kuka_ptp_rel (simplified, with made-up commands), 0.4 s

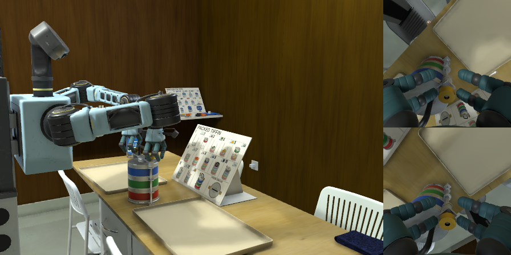R joints 102 30 -97 104 -81 86 27, 437 -65 178, 1 0 -100, -69 -72 0, 30, tips 19 -23 109, 19 23 109, -19 23 109, -19 -23 109. L joints 107 41 -103 114 -79 84 117, 414 116 178, 0 0 -100, 69 72 0, 30, tips 19 23 109, 19 -23 109, -19 -23 109, -19 23 109. Torso joints 628. Base. Camera -167 -1255 524, 54 83 -16, 84 -54 1

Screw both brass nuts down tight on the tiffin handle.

R: PTP_REL {A1 0.06, A2 0.08, A3 0.00, A4 -0.02, A5 0.12, A6 0.09, A7 0.61}
R: GRIP(18.9)
R: SET_thumb({thumb_x 0.0, thumb_y 5.0, thumb_z 0.1})
R: SET_index({index_x 0.0, index_y -5.1, index_z 0.1})
R: SET_middle({middle_x 0.0, middle_y -5.8, middle_z -1.0})
R: SET_ring({ring_x 0.0, ring_y 4.8, ring_z -0.2})
L: PTP_REL {A1 -0.24, A2 0.02, A3 0.11, A4 -0.16, A5 -0.10, A6 0.07, A7 -2.45}
L: GRIP(18.9)
L: SET_thumb({thumb_x 0.0, thumb_y -5.0, thumb_z 0.1})
L: SET_index({index_x 0.0, index_y 4.9, index_z 0.3})
L: SET_middle({middle_x 0.0, middle_y 5.2, middle_z -0.1})
L: SET_ring({ring_x 0.0, ring_y -5.9, ring_z -0.6})
